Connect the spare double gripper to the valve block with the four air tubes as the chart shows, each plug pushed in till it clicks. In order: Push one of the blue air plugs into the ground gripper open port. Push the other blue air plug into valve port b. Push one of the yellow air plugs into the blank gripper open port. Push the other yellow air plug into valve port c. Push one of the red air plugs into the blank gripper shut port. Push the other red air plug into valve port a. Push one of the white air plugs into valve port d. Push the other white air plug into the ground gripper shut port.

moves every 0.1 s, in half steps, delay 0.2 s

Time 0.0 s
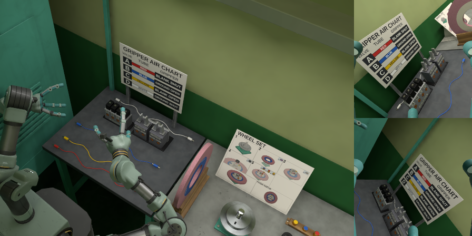C549 R465776471479507597597487522142t500418647i571541647m429541647e526806376 L395810526597507523523501403142t500582647i571459647m429459647e371754478

R499498498 L499498498
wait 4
L499496496
hold
hold
hold
Lt500499500i499500500m501501500
L499500498t500491500i492505500m508505500
L499502498t500488500i490506500m510506500
L499504498t500489500i490506500m510505500
Lt500492500i491505500m509505500
Lt500494500i490506500m510505500
Lt500495500i490506500m510506500
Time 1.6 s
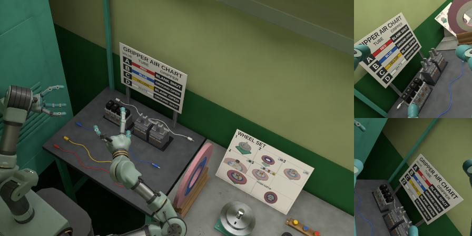C549 R465776471479507597597487522142t500418647i571541647m429541647e526806376 L395811526597507523523501403122t500569647i560465647m440465647e371755478

Lt500495500i491505500m509506500
Lt500493500i490506500m510506500
Lt500492500i490506500m510506500
Lt500492500i490506499m510506499
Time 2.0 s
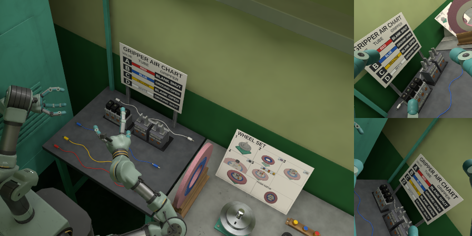C549 R465776471479507597597487522142t500418647i571541647m429541647e526806376 L395811526597507523523501403100t500562647i549472647m451472647e371755478

L496494495t500492500i490506494m510506494
Lt500492500i490506490m511506490
Lt500492499i489506487m511506487
L499496496t500489495i490505491m510505491
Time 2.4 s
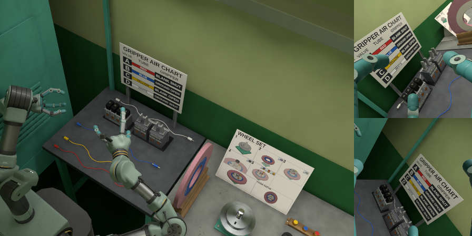C549 R465776471479507597597487522142t500418647i571541647m429541647e526806376 L395811526597507523523501403073t500552647i536480644m464480644e370754478

Lt500488491i491505495m509505495
Lt500488489i492505499m508505499
Lt500487490i495503499m505503499
Lt500490494i497502500m503502500
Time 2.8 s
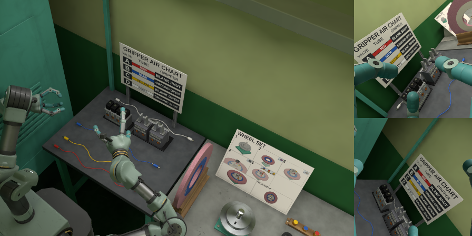C549 R465776471479507597597487522142t500418647i571541647m429541647e526806376 L395810526597507523523501403046t500538640i524486633m477486633e370754478

Lt500493498
Lt500495499
Lt500496500 B501498501
Lt500500501 B507492503
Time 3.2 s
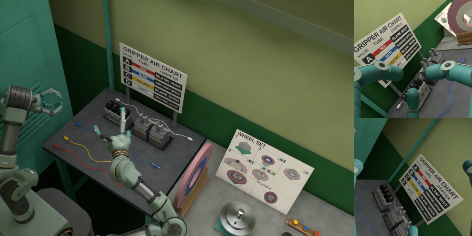C549 R465776471479507597597487522142t500418647i571541647m429541647e526806376 L395810526597507523523501403032t500526633i520489633m481489633e370754478

Lt500498500 B516482506
R507500497 B527471509
B535462512
B540455514
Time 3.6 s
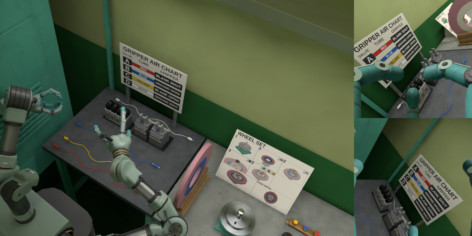C549 R468776472478507597596486523142t500418647i571541647m429541647e535806379 L397810526597507524524501403029t500524633i520489633m481489633e378755478

B543452515
B544452515
B541455514
B536460513
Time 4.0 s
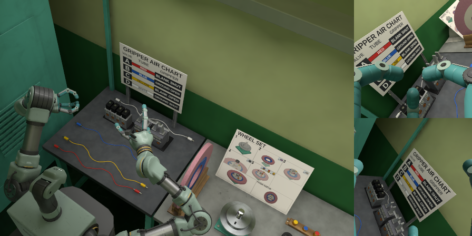C549 R492777478474507596595487527142t500418647i571541647m429541647e560806388 L419810529596508527527501404029t500522633i520489633m481489633e399754481

B529468510
B520478507
B510489503
hold
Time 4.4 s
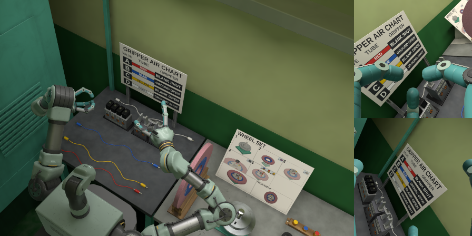C549 R509777483470507595594487530142t500418647i571541647m429541647e577805395 L434810532595508531531501405029t500522633i520489633m481489633e413754483

hold
hold
hold
hold
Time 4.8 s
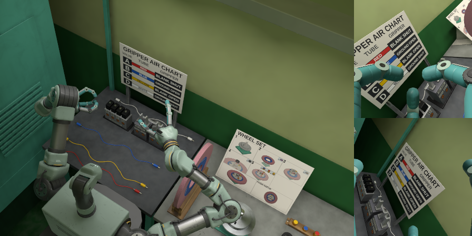C549 R508776484470507595594486531142t500418647i571541647m429541647e578805395 L433810533595507531531501405029t500522633i520489633m481489633e414754483

hold
hold
hold
hold
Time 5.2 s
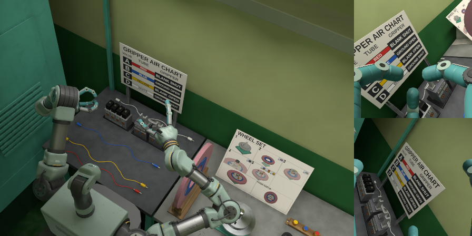C549 R510777484470507595594487530142t500418647i571541647m429541647e578806395 L435810533595508531531501405029t500522633i520489633m481489633e415754483

hold
hold
hold
R499496498 L501494497
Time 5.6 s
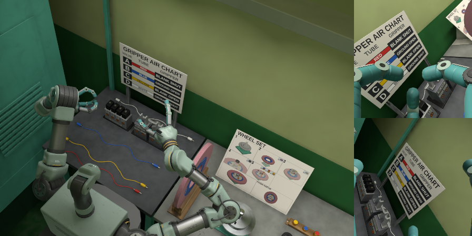C549 R509776484470507595594487531142t500418647i571541647m429541647e578806395 L434810533595507531531501405029t500522633i520489633m481489633e414754483

R499484496e501490502 L499482496e505490502
R499464496e501472502 L499464496e505472502
R499444496e501452502 L499446496e505454502
R499432496e499440503 L499434496e507444502
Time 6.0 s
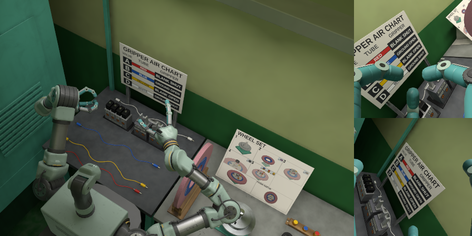C549 R509776484470507595594487531142t500418647i571541647m429541647e578804395 L434809533595507531531501405029t500522633i520489633m481489633e414752482

R499430496e499438503 L499430496e508442499
R499436496e499442503 L499434498e507446502
R499448498e501450502 L499446498e505452507
R499466498e502466499 L499466498e502466512
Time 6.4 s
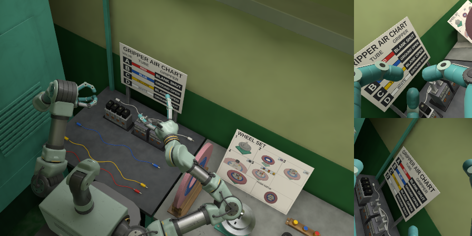C549 R509765484470507595594487531142t500418647i571541647m429541647e578794395 L434799533595507531531501405029t500522633i520489633m481489633e415743482

R499482498
hold
hold
hold
